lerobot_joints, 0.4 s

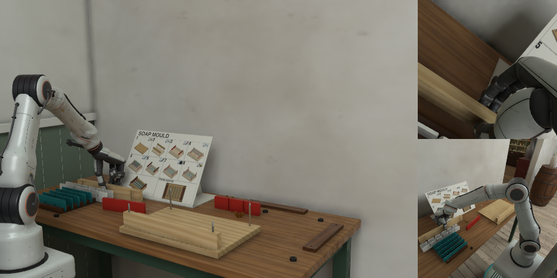R joints -26 20 103 -43 32 45, 666 251 43, 1 0 -100, 100 0 1, 22, tips 22 44 177, 34 87 179, 9 87 178, -14 57 94, -30 55 84. Torso joints 400. Base. Camera -674 -1200 558, 81 56 -16, 56 -83 -2
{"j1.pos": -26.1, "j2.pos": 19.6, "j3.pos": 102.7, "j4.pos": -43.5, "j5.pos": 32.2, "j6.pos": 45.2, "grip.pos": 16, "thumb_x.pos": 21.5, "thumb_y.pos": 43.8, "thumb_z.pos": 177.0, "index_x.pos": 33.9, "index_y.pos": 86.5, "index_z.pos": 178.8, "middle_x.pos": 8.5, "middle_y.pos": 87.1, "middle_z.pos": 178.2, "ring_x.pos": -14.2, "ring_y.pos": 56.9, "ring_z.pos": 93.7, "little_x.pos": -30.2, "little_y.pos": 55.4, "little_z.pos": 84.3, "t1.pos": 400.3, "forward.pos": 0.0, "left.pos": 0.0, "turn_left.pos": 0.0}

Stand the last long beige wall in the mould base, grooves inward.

{"j1.pos": -26.1, "j2.pos": 19.6, "j3.pos": 102.7, "j4.pos": -43.4, "j5.pos": 32.3, "j6.pos": 45.1, "grip.pos": 2, "thumb_x.pos": 24.5, "thumb_y.pos": 77.3, "thumb_z.pos": 164.4, "index_x.pos": 30.6, "index_y.pos": 68.3, "index_z.pos": 171.8, "middle_x.pos": 7.7, "middle_y.pos": 72.3, "middle_z.pos": 171.2, "ring_x.pos": -14.2, "ring_y.pos": 57.4, "ring_z.pos": 89.7, "little_x.pos": -29.7, "little_y.pos": 56.4, "little_z.pos": 80.8, "t1.pos": 400.3, "forward.pos": 0.0, "left.pos": 0.1, "turn_left.pos": 0.0}
